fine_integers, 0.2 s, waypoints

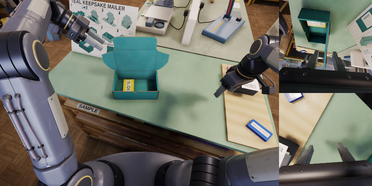R 378 -355 121, 8 2 -100, -36 93 -1, 66. L 546 165 230, -1 -71 -70, 100 1 -3, 37. Base. Head 0 54. Camera 45 0 577, 58 0 -81, 0 -100 0
37775,-35528,12122,-5544,30114,19,6639,54590,16475,23034,17476,17828,-7575,3703,0,0,0,4,9498

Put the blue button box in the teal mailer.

35391,-38435,11927,-6300,30142,22,6639,54570,16375,23058,17475,17838,-7561,3703,-9,9,5,6,9496
